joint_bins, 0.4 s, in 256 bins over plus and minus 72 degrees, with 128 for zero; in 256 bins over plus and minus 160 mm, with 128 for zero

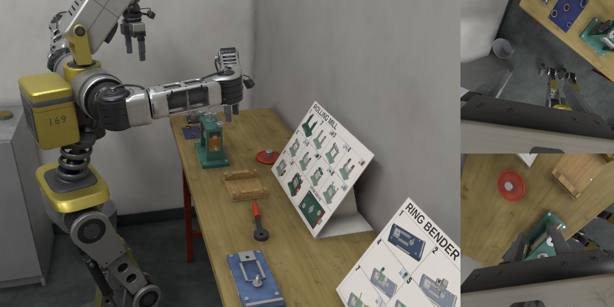R joints 94 15 -92 75 -90 87 119, 521 -41 189, 9 1 -100, -85 -52 -8, 49. L joints 127 74 -96 112 -69 113 -138, 339 342 342, 0 0 -100, 0 -100 0, 110. Torso joints 441. Base. Camera -307 -1277 815, 49 74 -46, 83 -55 1

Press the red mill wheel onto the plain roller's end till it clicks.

128 128 127 126 125 126 98 114 128 128 128 128 128 128 128 255 128 128 128 128
